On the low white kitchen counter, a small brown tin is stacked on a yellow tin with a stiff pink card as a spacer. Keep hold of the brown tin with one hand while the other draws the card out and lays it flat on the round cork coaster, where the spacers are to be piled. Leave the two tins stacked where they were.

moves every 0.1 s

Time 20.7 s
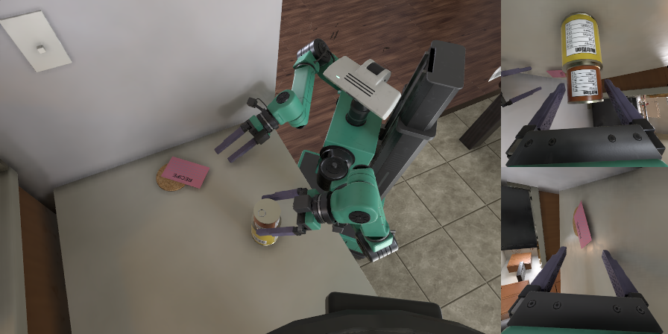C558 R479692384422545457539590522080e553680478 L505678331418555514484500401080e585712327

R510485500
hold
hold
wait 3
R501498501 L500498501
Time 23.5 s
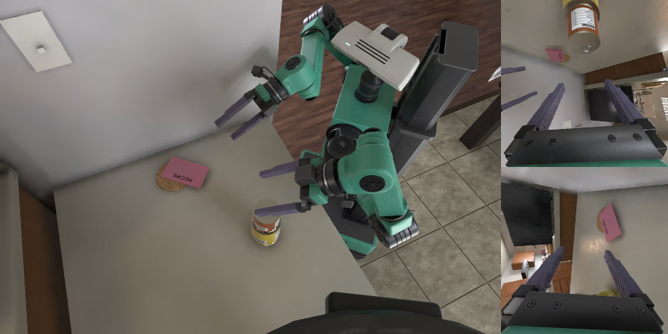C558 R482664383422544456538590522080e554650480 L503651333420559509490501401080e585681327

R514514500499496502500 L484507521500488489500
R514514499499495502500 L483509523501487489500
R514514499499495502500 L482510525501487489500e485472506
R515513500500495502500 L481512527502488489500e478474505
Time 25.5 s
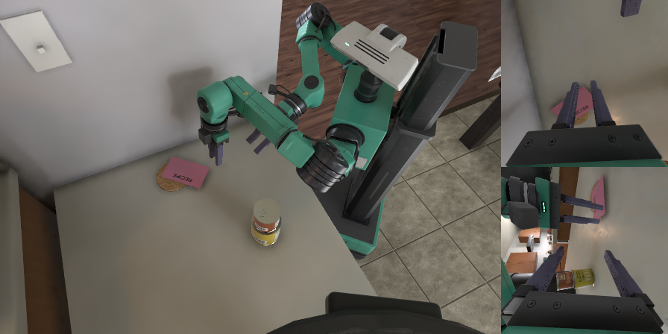C558 R500681383429534438522594526080e551658494 L472697383492599493559499419023e539650348

hold
hold
R501499500
L499506500
L496518500
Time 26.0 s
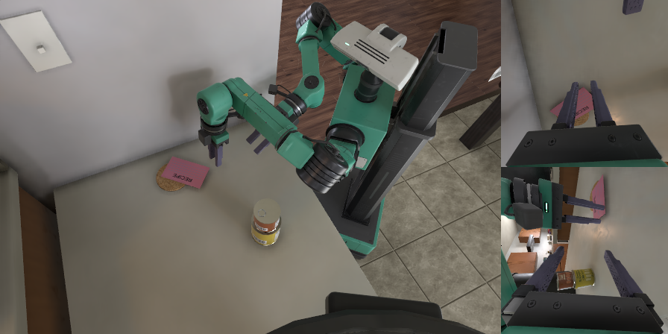C558 R500681383429534438522594526080e551658494 L472699383492599494559500419023e539650348

L495522499
L494517498
L493509498
L493503497
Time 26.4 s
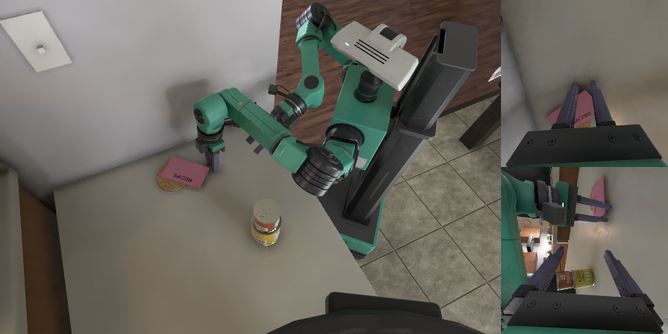C558 R500681383429534438522594526080e551658494 L469705382492599493559499419023e537652347

L491499497
L488498496
L486499496
L486499496
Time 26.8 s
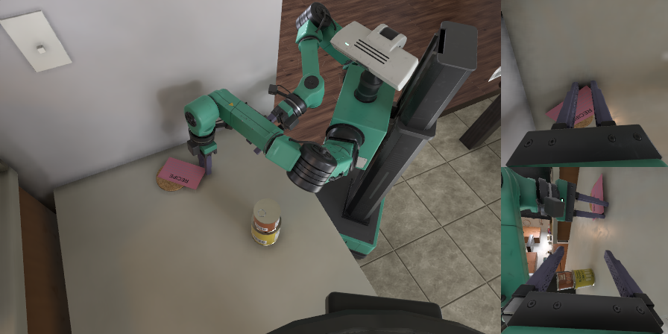C558 R500681383429534438522594526080e551658494 L463705380492599494559499419023e534652349

L487499496500500501500
L488499496
L490498496
L493498498
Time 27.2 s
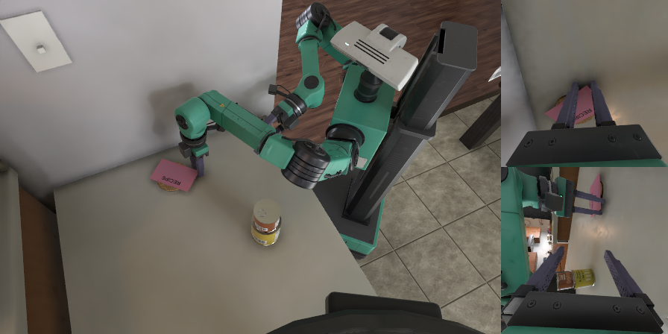C558 R500681383429534438522594526080e551658494 L458705379492599494559500419023e531652352

L499498500
L505496502
L510489503500500500540
L513478504500500500540
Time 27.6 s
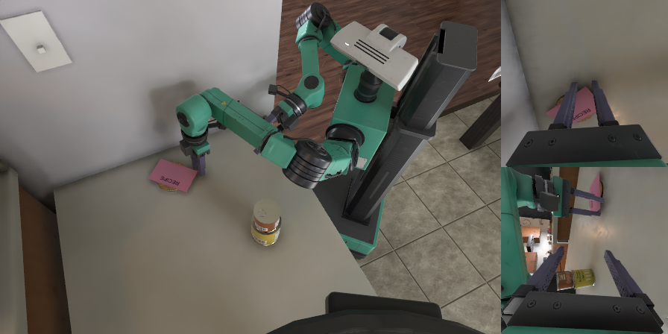C558 R500681383429534438522594526080e551658494 L460702379492599494559500419044e532652352

L515467505500500500540
L517458506500500500521
L514464505
L507482503
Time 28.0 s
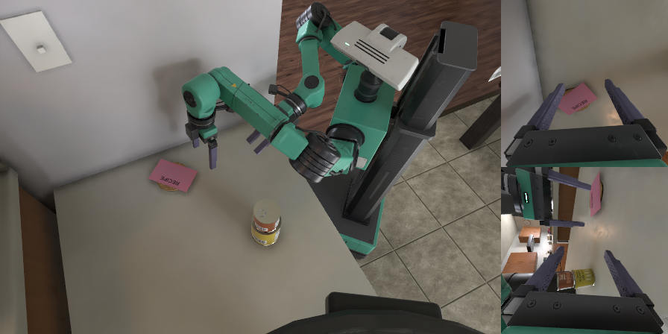C558 R500681383429534438522594526080e551658494 L466688381491599494559500419080e535648354

L502496501
hold
hold
hold
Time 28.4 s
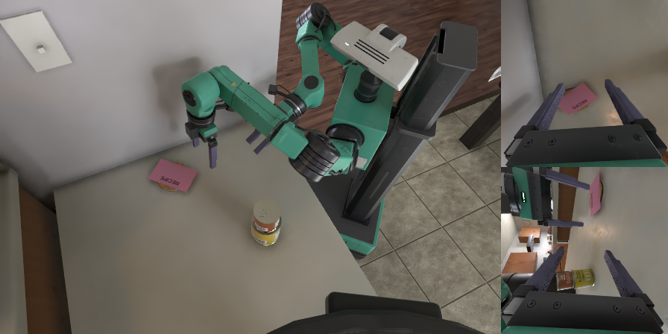C558 R500681383429534438522594526080e551658494 L465688381492599494559500419080e535648354

hold
hold
hold
hold
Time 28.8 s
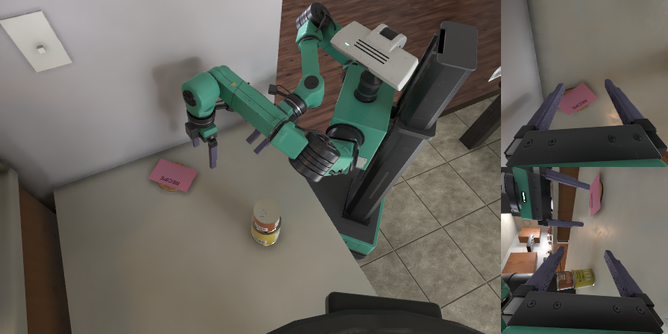C558 R500681383429534438522594526080e551658494 L465688381492599494559500419080e535648354

hold
hold
hold
hold
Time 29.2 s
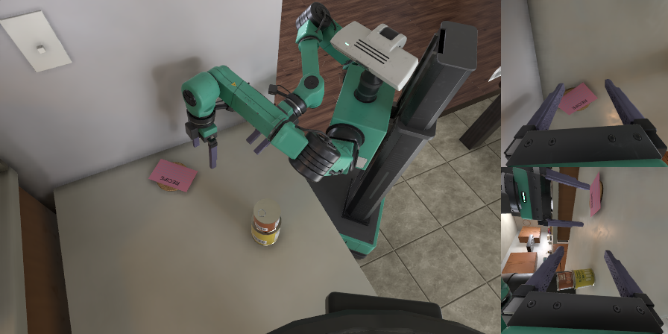C558 R500681383429534438522594526080e551658494 L465688381492599494559500419080e535648354

done
